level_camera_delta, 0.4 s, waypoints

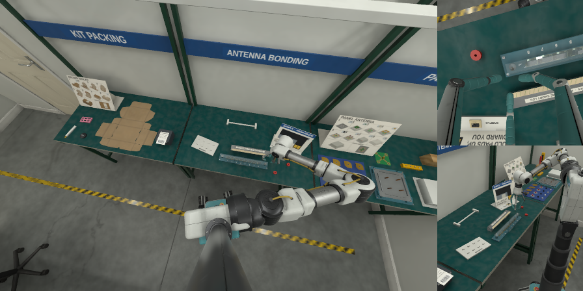R 385 1078 372, -1 100 0, -57 0 82, 39, tips 0 -26 199, 23 13 199, -22 13 199. Base. Camera 1160, -1 91 42, 100 1 0

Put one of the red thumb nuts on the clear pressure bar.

R623512486500438499501t500500500i500500500m500500500 B500500500
